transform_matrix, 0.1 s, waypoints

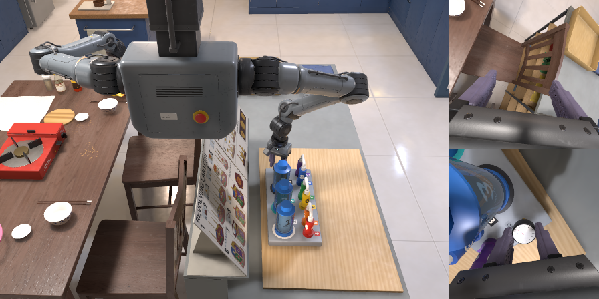R 238 -327 97, -1 0 -100, 46 89 0, 39. L 609 327 328, 52 -22 -83, 19 -91 36, 94. Base. Camera -1070 -200 1304, 76 6 -65, 6 -100 -2
right matrix: -0.888 0.460 -0.006 0.238 0.460 0.888 0.001 -0.327 0.006 -0.002 -1.000 0.097; gripper: 0.039
left matrix: 0.831 0.194 0.521 0.609 0.348 -0.912 -0.216 0.327 0.434 0.361 -0.826 0.328; gripper: 0.094
base: 0.000 0.000 0.000

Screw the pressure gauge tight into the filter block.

right matrix: -0.889 0.459 0.001 0.239 0.459 0.889 -0.003 -0.327 -0.002 -0.002 -1.000 0.097; gripper: 0.050
left matrix: 0.833 0.190 0.520 0.609 0.347 -0.911 -0.223 0.327 0.432 0.366 -0.824 0.328
base: -0.001 0.000 0.000
